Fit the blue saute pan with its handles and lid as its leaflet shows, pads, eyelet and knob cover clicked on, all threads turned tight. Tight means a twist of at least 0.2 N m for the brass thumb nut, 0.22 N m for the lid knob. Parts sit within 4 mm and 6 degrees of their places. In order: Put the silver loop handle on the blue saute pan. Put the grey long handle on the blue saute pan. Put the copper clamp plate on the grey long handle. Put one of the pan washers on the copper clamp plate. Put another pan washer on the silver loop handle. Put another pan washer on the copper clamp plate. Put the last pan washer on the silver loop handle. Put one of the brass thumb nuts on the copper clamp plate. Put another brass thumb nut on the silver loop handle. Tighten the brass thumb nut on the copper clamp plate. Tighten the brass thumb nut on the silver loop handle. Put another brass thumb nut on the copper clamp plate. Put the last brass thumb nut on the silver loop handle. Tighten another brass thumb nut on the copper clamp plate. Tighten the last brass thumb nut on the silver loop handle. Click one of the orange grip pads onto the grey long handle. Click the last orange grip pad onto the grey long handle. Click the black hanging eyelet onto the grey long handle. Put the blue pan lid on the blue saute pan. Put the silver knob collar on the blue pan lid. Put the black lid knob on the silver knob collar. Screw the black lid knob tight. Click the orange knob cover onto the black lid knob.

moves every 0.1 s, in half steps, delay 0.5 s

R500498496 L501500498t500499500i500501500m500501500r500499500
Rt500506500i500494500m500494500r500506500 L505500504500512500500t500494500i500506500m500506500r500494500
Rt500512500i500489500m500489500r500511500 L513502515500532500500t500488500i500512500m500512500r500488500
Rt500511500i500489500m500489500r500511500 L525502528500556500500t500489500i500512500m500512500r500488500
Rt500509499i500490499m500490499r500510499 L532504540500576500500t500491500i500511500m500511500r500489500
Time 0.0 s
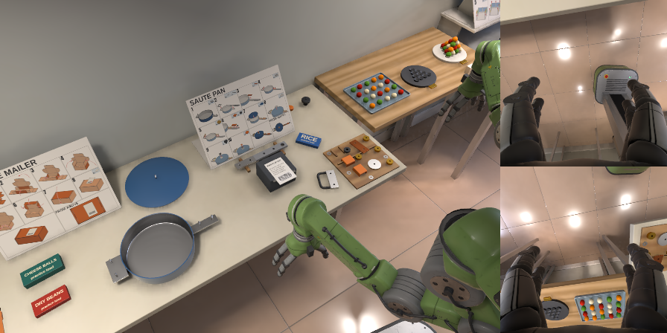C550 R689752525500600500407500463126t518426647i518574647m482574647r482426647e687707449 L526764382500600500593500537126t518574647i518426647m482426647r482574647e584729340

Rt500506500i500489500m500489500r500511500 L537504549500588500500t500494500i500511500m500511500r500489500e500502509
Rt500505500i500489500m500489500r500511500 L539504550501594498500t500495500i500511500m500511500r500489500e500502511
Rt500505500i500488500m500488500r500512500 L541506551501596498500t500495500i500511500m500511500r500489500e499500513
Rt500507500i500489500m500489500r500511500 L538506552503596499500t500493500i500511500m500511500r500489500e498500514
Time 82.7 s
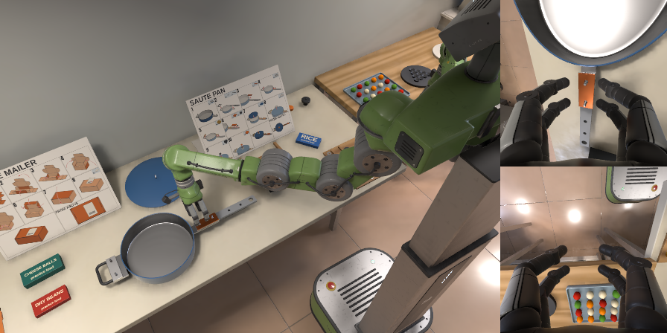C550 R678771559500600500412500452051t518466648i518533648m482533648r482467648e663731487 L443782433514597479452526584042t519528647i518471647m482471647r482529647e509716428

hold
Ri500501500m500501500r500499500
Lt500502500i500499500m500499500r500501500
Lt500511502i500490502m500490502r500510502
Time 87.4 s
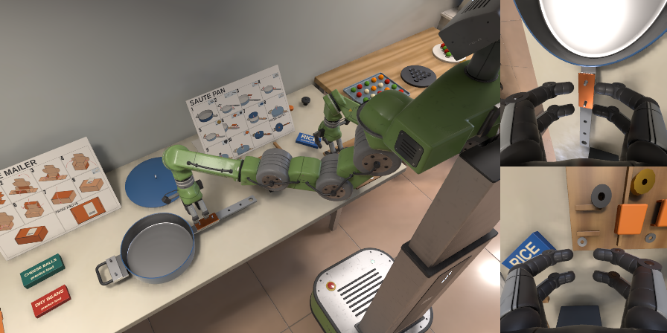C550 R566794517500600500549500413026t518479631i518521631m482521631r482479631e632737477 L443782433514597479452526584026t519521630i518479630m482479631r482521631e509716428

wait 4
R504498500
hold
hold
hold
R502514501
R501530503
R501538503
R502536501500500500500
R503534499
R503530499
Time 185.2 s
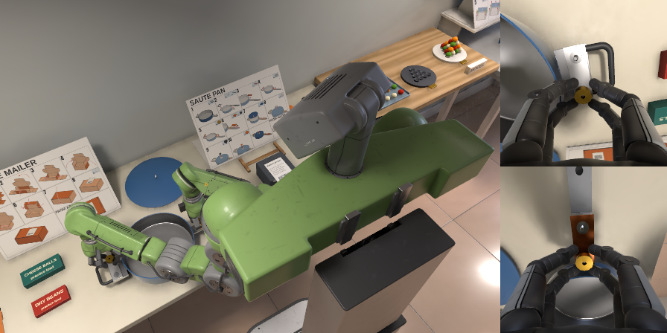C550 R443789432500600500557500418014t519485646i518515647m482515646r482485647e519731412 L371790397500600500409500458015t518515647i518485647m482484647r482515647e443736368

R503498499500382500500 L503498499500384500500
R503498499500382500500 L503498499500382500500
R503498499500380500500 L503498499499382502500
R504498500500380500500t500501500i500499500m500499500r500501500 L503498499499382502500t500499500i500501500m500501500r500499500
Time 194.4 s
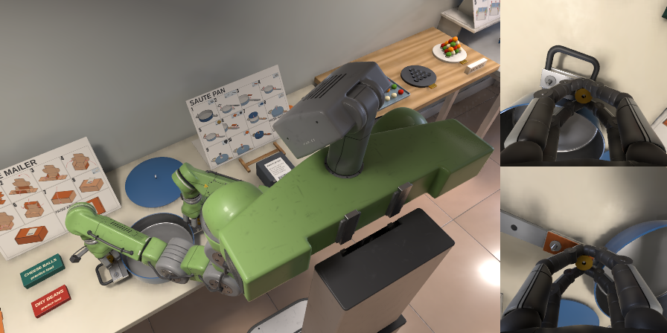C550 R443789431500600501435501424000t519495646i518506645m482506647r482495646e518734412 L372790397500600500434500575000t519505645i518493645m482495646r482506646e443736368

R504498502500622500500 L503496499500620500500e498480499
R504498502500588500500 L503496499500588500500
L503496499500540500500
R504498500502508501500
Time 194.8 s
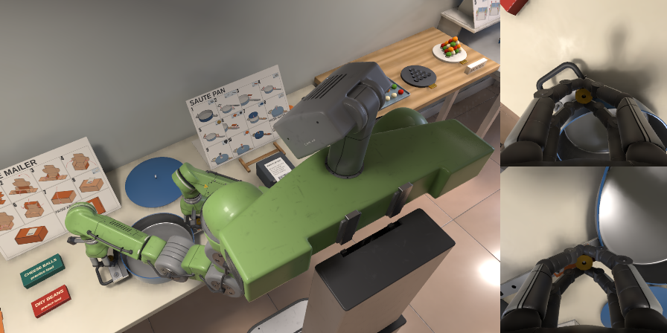C550 R443789431500600500400500503000t519495646i518506645m482506647r482495646e518735412 L371790397500600499517501599000t519505645i518493645m482495646r482506646e443733368

hold
R504498502500500500500 Lt500492497i500513494m500515492r500484492
L503496499502500501500t500495498i500509496m500511495r500487494
hold
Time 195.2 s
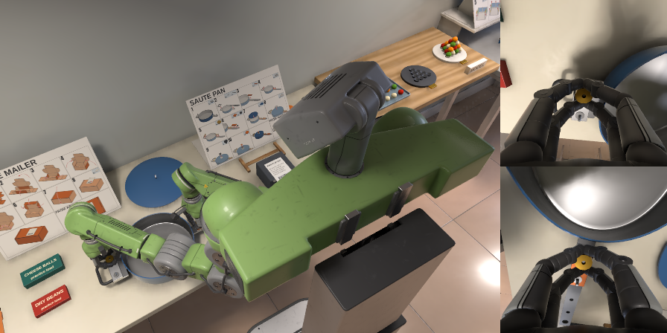C550 R443789431500600500433500574000t519495646i518506645m482506647r482495646e518736412 L371790397500600499582500557000t519505645i518493645m482496646r482506646e443729368

hold
R504498502500450500500 L503496499500450500500
R504498502500400500500t499508496i500489495m500486493r500513494 L503496497500400500500t500497499i500507497m500509496r500490496
R504498502500376500500t499500498i500498498m500499498r500501498 L503496497500380500500t500503500i500500499m500500498r500499498
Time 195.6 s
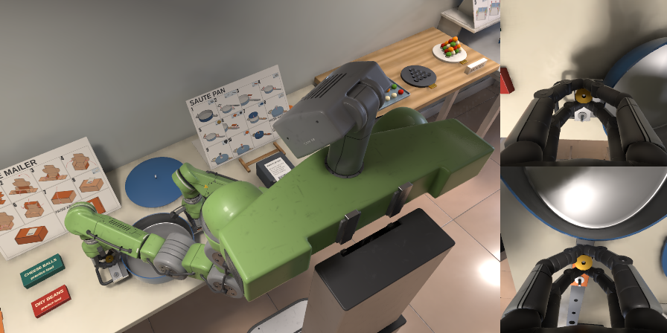C550 R443789431500600500436500577000t519495646i518506645m482506647r482495646e518736412 L371790397500600499585500553000t519505645i518493645m482496646r482506647e443729368

R504498502500376500500t499492500i500506500m500509500r500491500 L503498499500378500500t500509501i500492501m500492500r500507500
R504498502500376500500t499490500i500508501m500512501r500489501 L504498500500378500500t499510501i500489502m500491500r500508500
R504498502500376500500t500490501i500508502m500512502r500490502 L504498500500378500500t499508501i500490502r500509501
R504498500500376500500t500493501i500505501m500506501 L502498501499378502500t500503500i500495501r500508501
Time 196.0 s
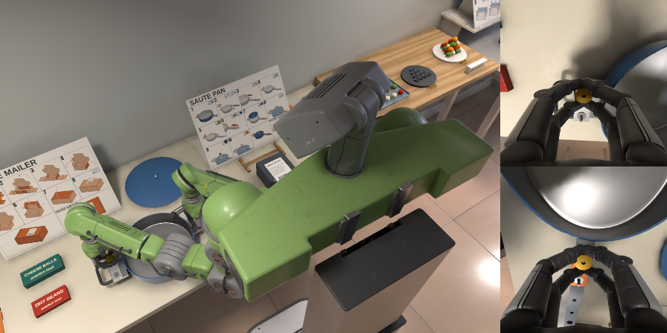C550 R443789431500600500427500568000t519495646i518506646m482503646r482496645e518736412 L371790397500600500577500563000t519505645i518493646m482495646r482506647e443730368

R503498499500376500500t500498500i500502500 L502498501500376500500m500498500r500503500
R501498498502376501500t500501500 L503498499500378500500t500499500
R503498499502376501500 L503498499500378500500r500499500
R503498497501378498500i500499500 L503498499500378500500
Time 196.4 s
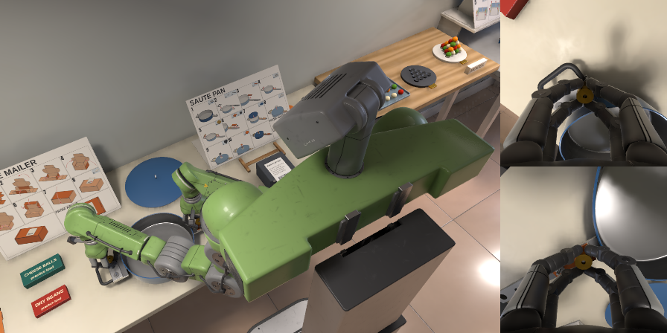C550 R443789432500600500401500487005t519489646i518511646m482509645r482490645e518735412 L372790397500600500500500600007t519512646i518489646m482489646r482510646e443733368

R503498499501378498500 L503498499500378500500r500499500
R503498499500378500500 L503496499500378500500
R503498499500378500500 L503498499500378500500
R503498499500378500500 L503498499500376500500
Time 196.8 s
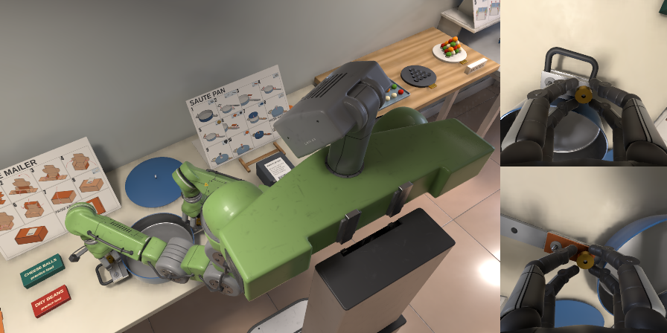C550 R443789432499600500449500414016t518484646i518516647m482515646r482485647e518734412 L371790397500600500422500563015t519515646i518485647m482485646r482516647e443736368

R503498499500378500500 L503498499500378500500
R504498500500376500500e500480500 L503498499500378500500e496506500
R504498500500378500500 L504498500500378500500
R503498499500378500500 L503496499500378500500
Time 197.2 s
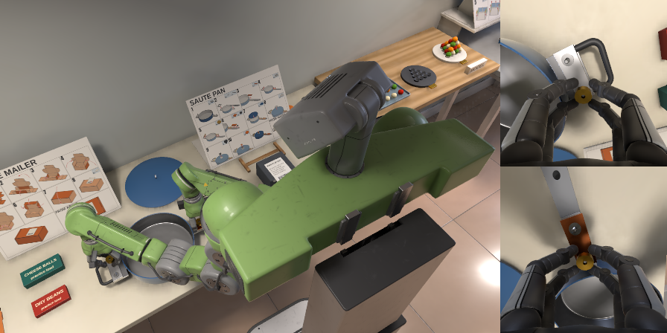C550 R443789432500600500534500406014t518485646i518515647m482515647r482485647e518732412 L371790397500600500402500479014t518515646i518485647m482485646r482515647e443738368

R503500499500378500500 L503498499500378500500
R503498499500376500500 L503496499500376500500
R503498499500378500500 L504498500500376500500
R503498499500378500500 L503496499499378502500
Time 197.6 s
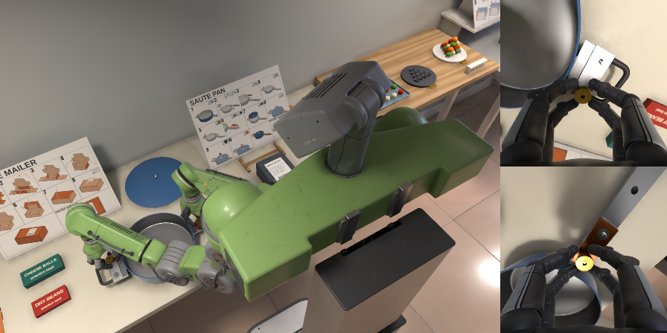C550 R443789432500600500595500468014t518485646i518515646m482515646r482485647e518729412 L371790397500600500455500411014t518515646i518485647m482485646r482515647e442740368

R504498500500378500500t500502500i500497500m500497500r500503500 L503498499499378502500t500498500i500503500m500502500r500497500
R503498499500376500500t500505500i500495500m500495500r500506500 L503498499502378501500t500495500i500505500m500505500r500495500
R503498499499386502500 L503496499502386501500r500495500
R503498499500430500500t500505500i500495500m500495500r500506500 L503498497500430500500t500495500i500505500m500505500r500495500
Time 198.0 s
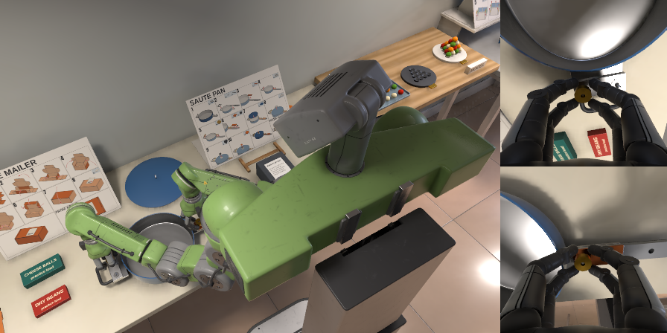C550 R443789432500600500584500553014t518485646i518515647m482515647r482485647e518726412 L371790397500600500541500409014t518515646i518485647m482485646r482515647e442741369

R504498500500484500500t500505500i500495500m500495500r500506500 L503498499500484500500t500495500i500505500m500505500r500495500
R503498499500546500500t500505500i500495500m500495500r500501499 L503498499500546500500t500501500i500501500m500505500r500495500
R504500502500592500500t500505500i500496500m500495500 L503498499500592500500t500501500m500505500r500495500
R504498502502614501500t500504498i500495497m500495497r500507497 L503498499500614500500t500495497i500508496m500505497r500494497
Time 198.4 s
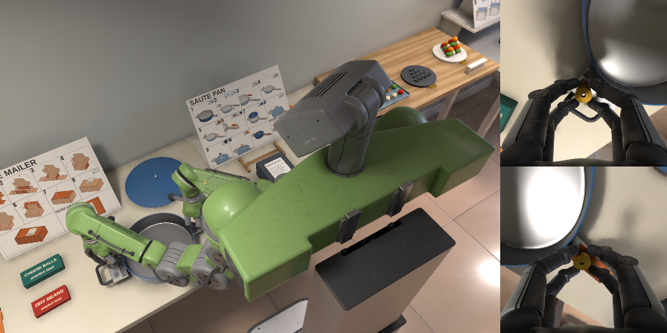C550 R443789432500600501511499599010t518487646i518513647m482513647r482487647e518724412 L371790397500600500597500475010t518513646i518487647m482487647r482513647e442742369

R503498499501622503500t500509495i500487494m500488494r500516494 L503498499500620500500t500489496i500514494m500511494r500489494
R503498499499624502500t500513493i500482491m500484491r500521491 L503498499500624500500t500487494i500518492m500515491r500484491
R503496499499622502500i500484492 L503496499500624500500t500490496i500516493r500485492
R502498501500622500500 L503496499500622500500m500514493
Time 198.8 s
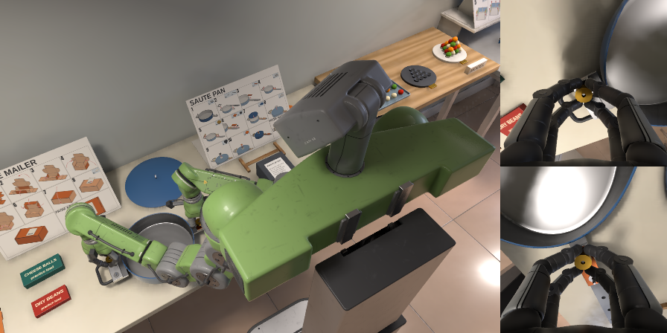C550 R443789432500600500494500600000t519492647i518507647m482508647r482492647e518723412 L371790397500600500600500492004t518509647i518490647m482492647r482508647e442743369

R502498501500622500500 L503496499500622500500
R502496501502624501500 L503496497500622500500
R502496501502624501500r500517492 L503498497500624500500m500514493
R501498503500624500500 L503498499500624500500
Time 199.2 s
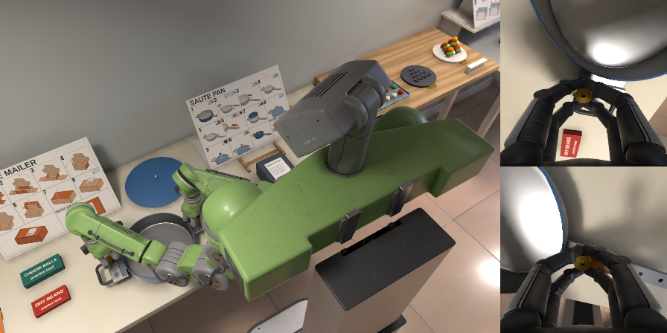C550 R443789432500600500572500570000t519493646i518505646m482506646r482495646e519727412 L371790397500600500559500419000t519505645i518493646m482494646r482506646e442742369

R503498503499622502500 L503496499500622500500
R503498503502622501500 L503496497500622500500
R504498502500622500500 L503498497500622500500
R504498502500624500500 L503498497499622502500
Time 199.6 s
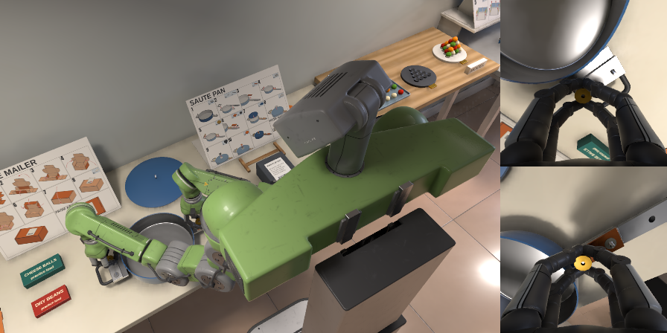C550 R443789431500600500599500489000t519494646i518504646m482506646r482496646e519729412 L371790397500600500475500403000t519505645i518493646m482495645r482506646e442740369

R504498502500624500500 L503496497499622502500
R504498502502624501500 L503496497500624500500t500491496
R504498502502622501500 L503498497500624500500
R504498502499622502500 L503498497500622500500r500485492
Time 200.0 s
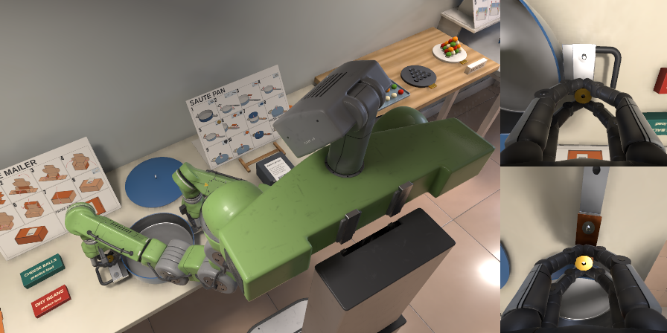C550 R443789431500600500553500415000t519494646i518505646m482507646r482496646e518731412 L371790397501600500409500459000t519505645i518493646m482495645r482506646e442739368

R504498502499622502500 L503496497500622500500m500514493
R504498502500624500500 L503496499500624500500
R502498501500624500500 L501498498500624500500r500484492
R502498501502624501500 L501498498500624500500
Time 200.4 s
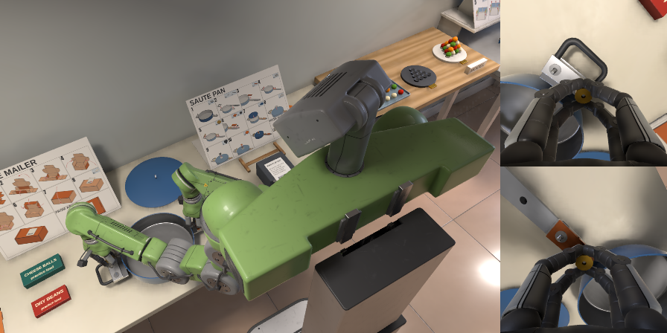C550 R443789431500600500467500405000t519494646i518505646m482507646r482497646e518733412 L371790397500600499411500545000t519505645i518494646m482495645r482506646e443737368

R504498502501622503500 L503496499500622500500
R504498502499622502500e502506501 L503496499500622500500e498478499
R503498503499614502500 L503498499500614500500
R503498503500574500500 L503498497500574500500
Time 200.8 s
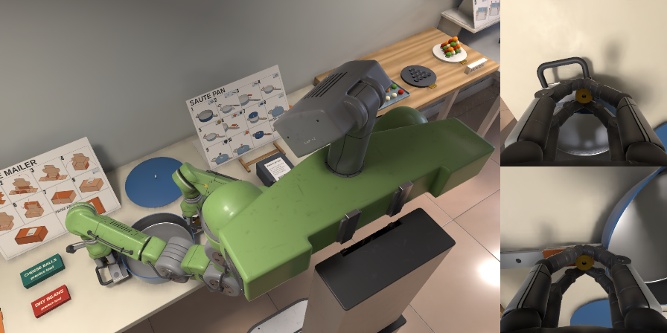C550 R443789431500600500406500466000t519494646i518505646m482507646r482497646e518734412 L372790397500600500479500598000t519505646i518494646m482495645r482506646e443734368

hold
R504498502
hold
R504498502500492500500t499509496i500489495m500487494r500510494 L503496499500490500500
